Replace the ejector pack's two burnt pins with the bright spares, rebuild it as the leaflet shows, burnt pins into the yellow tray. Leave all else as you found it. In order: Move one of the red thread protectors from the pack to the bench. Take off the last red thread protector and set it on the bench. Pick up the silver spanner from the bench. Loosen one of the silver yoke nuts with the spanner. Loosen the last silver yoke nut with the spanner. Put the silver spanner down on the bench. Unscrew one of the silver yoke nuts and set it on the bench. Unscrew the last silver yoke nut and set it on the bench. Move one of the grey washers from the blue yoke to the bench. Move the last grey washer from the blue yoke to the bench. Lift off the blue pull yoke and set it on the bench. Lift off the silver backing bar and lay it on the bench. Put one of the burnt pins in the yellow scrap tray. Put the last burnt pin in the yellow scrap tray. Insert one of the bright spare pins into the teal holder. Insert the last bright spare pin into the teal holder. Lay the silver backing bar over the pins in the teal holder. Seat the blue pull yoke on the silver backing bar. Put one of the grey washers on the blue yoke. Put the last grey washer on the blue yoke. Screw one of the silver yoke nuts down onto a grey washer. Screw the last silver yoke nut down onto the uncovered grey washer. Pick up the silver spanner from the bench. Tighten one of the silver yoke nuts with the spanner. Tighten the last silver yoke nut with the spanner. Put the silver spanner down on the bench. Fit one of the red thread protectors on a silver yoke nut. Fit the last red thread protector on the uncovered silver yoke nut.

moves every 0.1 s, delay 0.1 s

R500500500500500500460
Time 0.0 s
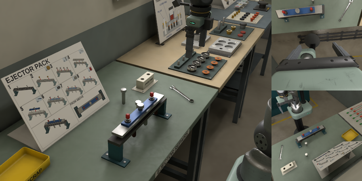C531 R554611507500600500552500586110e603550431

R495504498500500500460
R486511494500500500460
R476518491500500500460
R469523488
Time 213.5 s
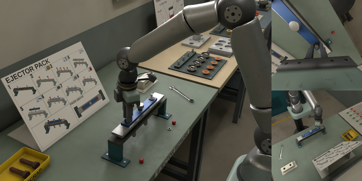C531 R496667484500600500547500412021e567560456

R500500500499448500500
R500500500500448500500
R500500500500449500500
R500500500500449500500e505502512
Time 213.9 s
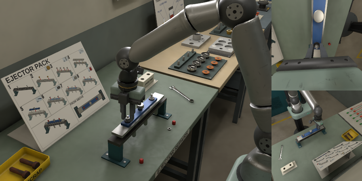C531 R496667484500600500596500471021e569561460

R500500500500449500500
R500500500500449500500
R500500500500448500500
R500500501500448500500
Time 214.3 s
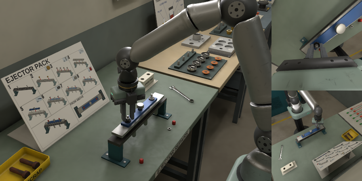C531 R496667484500600500588500547021e571561465

R500500500500449500500e505505515
R500500500500449500500
R501500500500448500500
R500500500500448499500
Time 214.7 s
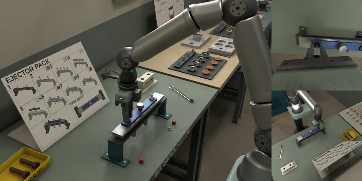C531 R496667484500600500528500596021e573563471

R499500500500448499500
R500500500500449500500e506508519
R500500500500449500500
R500500501500448500500
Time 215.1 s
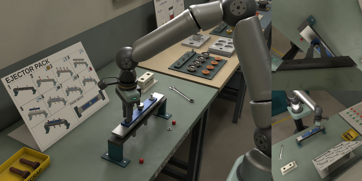C531 R496667484500600500451500587021e576566478

R500500500499448500500
R501500500499449500500
R500500500500449500500e506514521
R499500499500448500500
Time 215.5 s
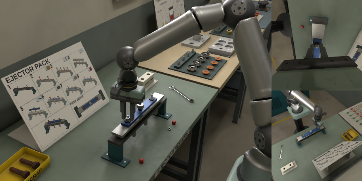C531 R496667484500600500403500526021e578570486

R500500500500450500500
R500500500500460500500
R500501500500472500500
R500501500500485500500
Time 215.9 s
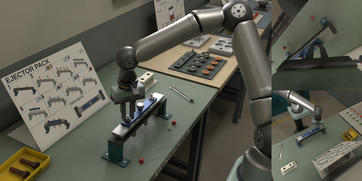C531 R496667484500600500410500456021e580576494

R500500500500495500500
hold
R500500500500500500487
hold
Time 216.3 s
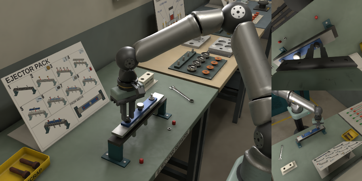C531 R496667484500600500417500444021e580578496

hold
hold
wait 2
R500500500500516500500
R500500500500532500500e498491490
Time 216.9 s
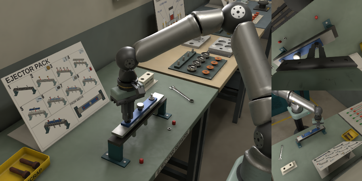C531 R496667484500600500417500444013e580577496

R500500500500542500500
R500500500500549500500
R500500500501551500500
R500500500500551500500
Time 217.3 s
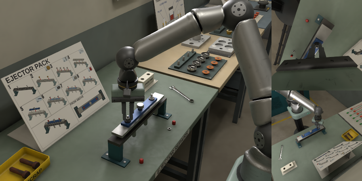C531 R496667484500600500400500502013e579572489

R500500500500551500500e495490482
R500500500501552500500
R500500500500552500500
R500500500500551500500
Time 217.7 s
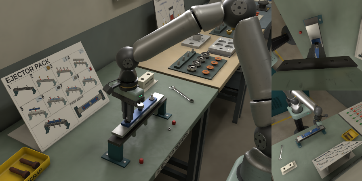C531 R496667484500600500431500572013e577567480

R500500500500551500500e494494485
R500500500500552500500
R500500500500552500500
R500500500500551499500
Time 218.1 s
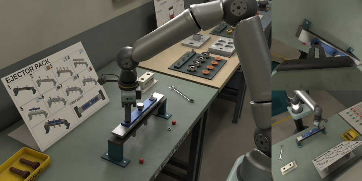C531 R496667484500600500503500600013e574564473

R500500500500551500500
R500500500500552500500e496497490
R500500500500552500500
R500500500500551500500
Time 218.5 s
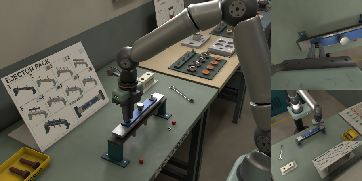C531 R496667484500600500573500568013e572562467

R500500500500551500500
R500500500500552500500
R500500500500552500500
R500500500500552500500
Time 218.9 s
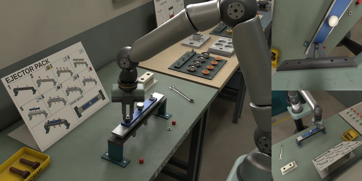C531 R496667484500600500600500496012e570561462

R500500500500551499500e497499493
R500500500500551499500
R500500500500552500500
R500500500501550500500
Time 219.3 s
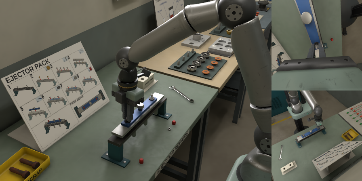C531 R496667484500600500567500426013e568560458

R500500500501540500500
R500500500500529500510
R500500500500516500508
R500500500500502500500
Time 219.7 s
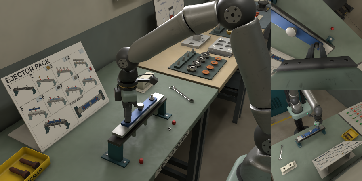C531 R496667484500600500511500401023e566560454

R500500500500485500500
R500500500500470500500
R500500500500458500500e505500510
R500500500500451500500
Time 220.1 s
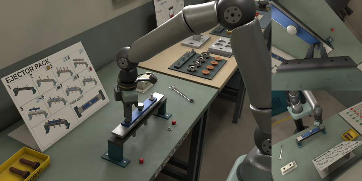C531 R496667484500600500530500405020e567560455

R500500501500449500500
R500500500500448500500
R500500500500448500500
R500500500500449500500
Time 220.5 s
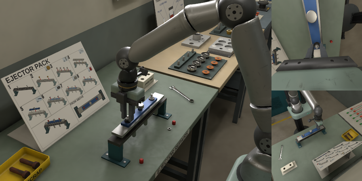C531 R496667484500600500588500453021e569560459

R500500500500449500500
R500500500500448500500e505503514
R500500500500448500500
R500500501500449500500
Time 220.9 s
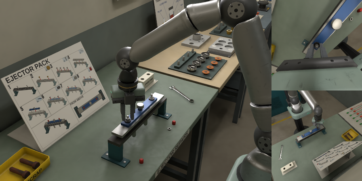C531 R496667484500600500596500529021e571561464

R500500499500449499500
R500501500500448499500
R500500500499448500500
R500500500499449500500e507505516
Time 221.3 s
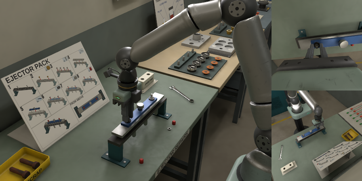C531 R496667484500600500546500589021e572562469

R500500500500449500500
R500500501500448500500
R500500500500448500500e506507518
R500501500500449500500
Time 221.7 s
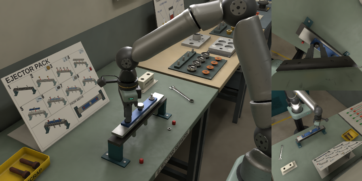C531 R496667484500600500469500595021e575565476

R500501500500449500500
R500500500500448500500
R500500500500448500500e507512521
R500500500500449500500
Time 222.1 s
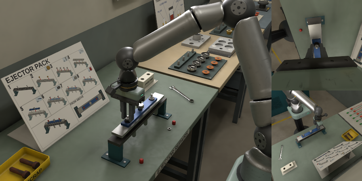C531 R496667484500600500410500544021e577569483

R500500500500449500500
R500500500500450500500
R500501500500459500500
R500501500500471500500e503512514
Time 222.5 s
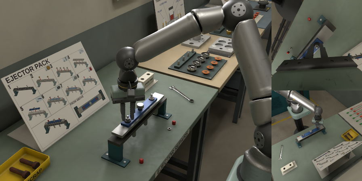C531 R496667484500600500405500468021e580575492

R500500499500485500500
hold
hold
R500500501500500500487
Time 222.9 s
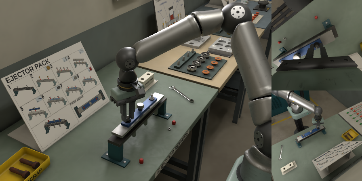C531 R496667484500600500417500444020e580578496

hold
R500500500
hold
hold
hold
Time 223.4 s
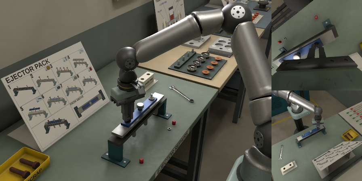C531 R496667484500600500417500444013e580578496

R500500500500516500500
R500500500500532500500
R500500500500542500500
R500500500500548500500
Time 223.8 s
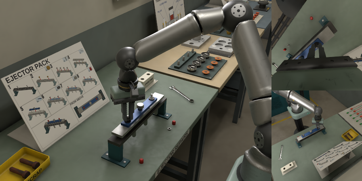C531 R496667484500600500404500473012e580575493

R500500500500551500500
R500500500500552500500e495488481
R500500500500552499500
R500500500500551500500
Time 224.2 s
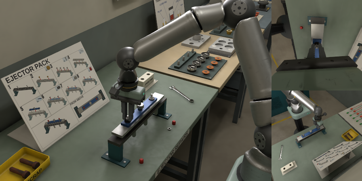C531 R496667484500600500413500549012e578569484

R500500500500551500500
R500500500500551500500
R500500500500551500500e494494486
R500500500500552499500
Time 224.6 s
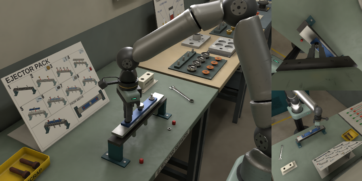C531 R496667484500600500473500596012e575565476

R500500500500552500500
R500500500500551500500
R500500500500551500500
R500500500500552500500e496498489
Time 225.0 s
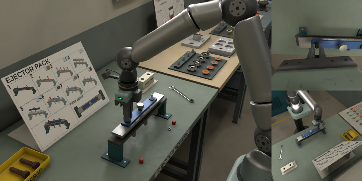C531 R496667484500600500550500587012e573562469

R500500500500552500500
R500500501500551500500
R500500501500551499500
R500500501500552499500
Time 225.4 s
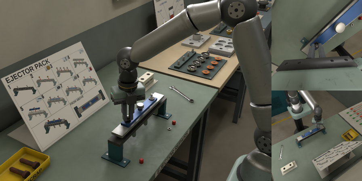C531 R496667484500600500597500525012e571561464

R500500501501552500500
R500500501501551500500
R500500501501551500500e497498493
R500500501500552500500
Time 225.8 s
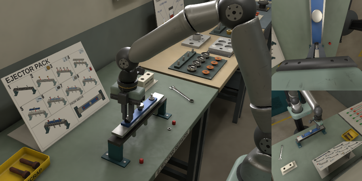C531 R496667484500600500586500449012e568561459

R500500501500552500500
R500500500501550500500
R500500500501540500500
R500500500500529500510
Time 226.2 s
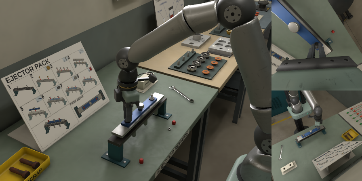C531 R496667484500600500527500404012e567560456

R500500500500516500508
hold
hold
R500500500500497500500
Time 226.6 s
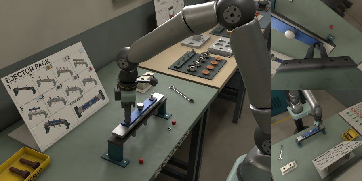C531 R496667484500600500507500400020e566560454

R500500500500484500500
R500500500500469500500
R500500500500458500500
R500500500500452500500e505501511
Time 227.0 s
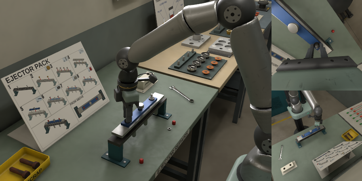C531 R496667484500600500538500408020e567560455

R500500500500449500500
R501500501500448500500
R500500500500448500500
R500500500500449500500
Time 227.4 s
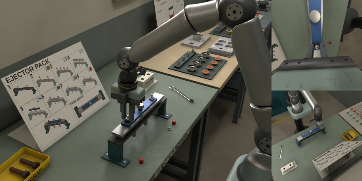C531 R496667484500600500592500462020e569560459

R500500500500449500500
R500500500500448500500e505503513
R500500500500448500500
R500500500500449500500
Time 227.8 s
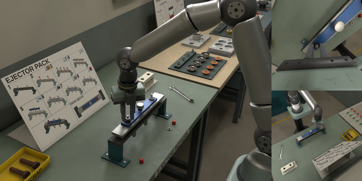C531 R496667484500600500592500539020e570561464

R500500499500449499500
R500501500500448499500
R500500501500448500500e506505516
R500500500500449500500
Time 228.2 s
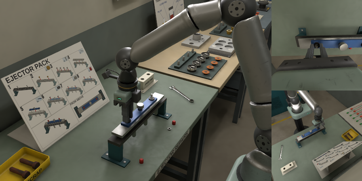C531 R496667484500600500537500593020e572563469

R500500500500449500500
R500500500500448500500
R501500500500448500500
R500501500500449500500e506509520
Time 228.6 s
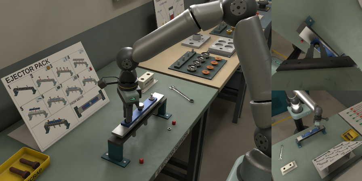C531 R496667484500600500459500591020e575565475

R500501500500449500500
R500500501500449500500
R500500499500448500500
R500500500500448499500
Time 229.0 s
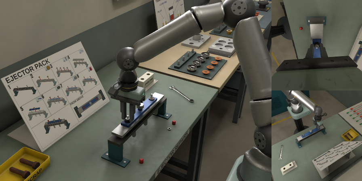C531 R496667484500600500407499536020e578569484

R500500500500449499500e505516522
R499500500499451500500
R500500500499460500500
R500500500500471500500
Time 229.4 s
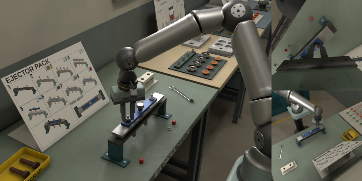C531 R496667484500600500408500462020e580575493

R500500500500484500500
R500501500
hold
R500500500500501500487
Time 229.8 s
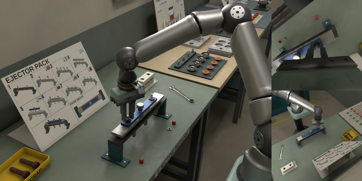C531 R496667484500600500417500444020e580578496

hold
hold
hold
hold
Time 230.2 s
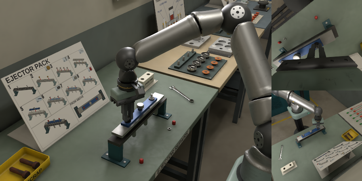C531 R496667484500600500417500444013e580578496

hold
R500500500501515500500
R500500500501532500500
R500500500500542500500
